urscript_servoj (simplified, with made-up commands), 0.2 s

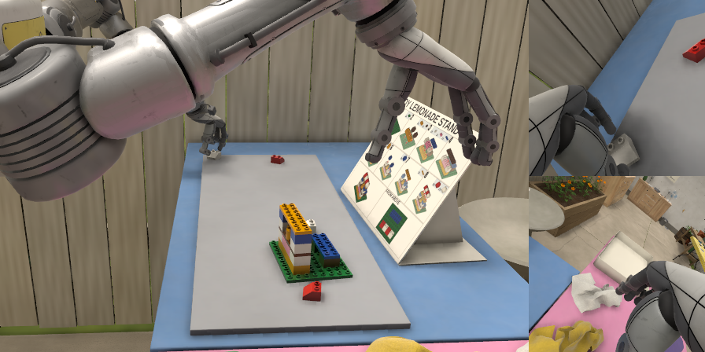R joints 61 72 -30 82 -108 81 -161, 689 -398 353, 0 0 -100, 100 0 0, 104, tips 9 -10 133, 25 112 135, 7 113 135, -11 113 131. L joints 23 101 -74 118 22 -50 125, 438 629 32, 0 0 -100, -58 -82 0, 26, tips 15 -22 122, 17 -80 123, 7 -47 80, -11 -43 71. Torso joints 701. Base. Camera 447 -998 538, 8 94 -34, 100 -8 2
right: servoj([1.0702, 1.2627, -0.5253, 1.4366, -1.8784, 1.4214, -2.8125])
right: rq_move(0)
right: set_thumb([0.009, -0.010, 0.133])
right: set_index([0.025, 0.112, 0.135])
right: set_middle([0.007, 0.113, 0.135])
right: set_ring([-0.011, 0.113, 0.131])
left: servoj([0.4067, 1.7653, -1.2916, 2.0515, 0.3884, -0.8795, 2.1783])
left: rq_move(191)
left: set_thumb([0.015, -0.022, 0.122])
left: set_index([0.017, -0.080, 0.123])
left: set_middle([0.007, -0.047, 0.080])
left: set_ring([-0.011, -0.043, 0.071])
set_torso([0.701])
set_base([0.000, 0.000, 0.0000])

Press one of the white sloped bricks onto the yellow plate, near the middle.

left: servoj([0.3921, 1.7390, -1.2939, 2.0292, 0.3615, -0.8782, 2.1941])
left: rq_move(199)
left: set_thumb([0.015, -0.025, 0.122])
left: set_index([0.017, -0.077, 0.123])
set_base([0.000, 0.000, 0.0002])
